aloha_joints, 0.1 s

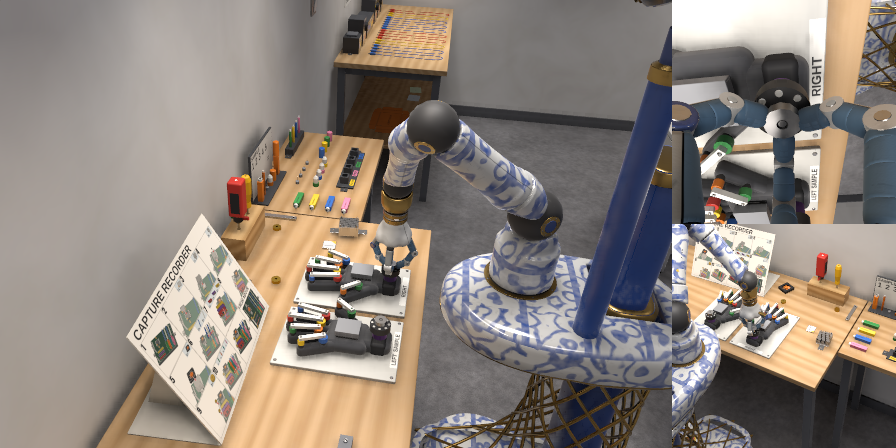R joints -32 46 -59 136 70 40 134, 357 -105 83, -1 -1 -100, -82 58 0, 18, tips 0 -22 132, 14 11 132, -11 6 131. Torso joints 590. Base. Camera 290 1163 1013, 14 -83 -54, -98 -18 3
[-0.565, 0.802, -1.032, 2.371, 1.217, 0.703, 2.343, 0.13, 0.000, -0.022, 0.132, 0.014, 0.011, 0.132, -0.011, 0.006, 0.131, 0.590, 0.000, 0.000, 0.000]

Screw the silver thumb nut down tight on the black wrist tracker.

[-0.590, 0.856, -1.098, 2.373, 1.265, 0.773, 2.765, 0.02, 0.000, -0.007, 0.124, -0.003, -0.001, 0.118, 0.004, -0.003, 0.117, 0.590, 0.000, 0.000, 0.000]
